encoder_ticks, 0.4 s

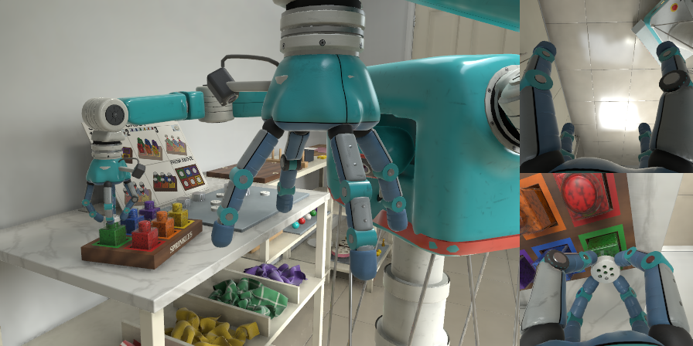R joints 83 37 -74 58 89 -86 36, 599 -217 89, 0 -1 -100, 100 1 0, 30, tips 0 -23 122, 21 0 121, 0 21 122, -22 0 122. L joints 58 79 -29 113 -80 111 -41, 393 372 239, 0 0 -100, 0 -100 0, 126, tips 0 73 123, 73 0 123, 0 -73 123, -73 0 123. Torso joints 407. Base. Camera 515 646 335, -27 -95 -18, -96 27 1
2991,2473,1204,2707,3064,1072,2459,30,0,-23,122,21,0,121,0,21,122,-22,0,122,2709,2945,1717,3337,1137,3311,1582,126,0,73,123,73,0,123,0,-73,123,-73,0,123,407,0,0,2048

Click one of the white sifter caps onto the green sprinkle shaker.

3001,2532,1222,2786,3075,1042,2484,38,0,-26,122,25,0,121,0,26,122,-26,0,122,2712,2944,1716,3338,1138,3313,1585,126,0,73,123,73,0,123,0,-73,123,-73,0,123,407,0,0,2048
